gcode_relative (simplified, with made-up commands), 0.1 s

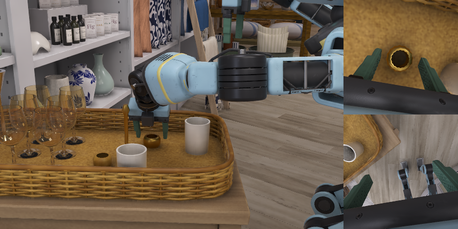R 469 63 310, 0 0 -100, 0 -100 0, 110. L 622 310 48, 15 -42 -90, -94 -34 0, 68. Camera 93 1291 483, 41 -86 -32, -90 -43 1

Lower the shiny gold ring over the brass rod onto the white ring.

T2 G91 G1 X-0.4 Y0.3 Z-3.3
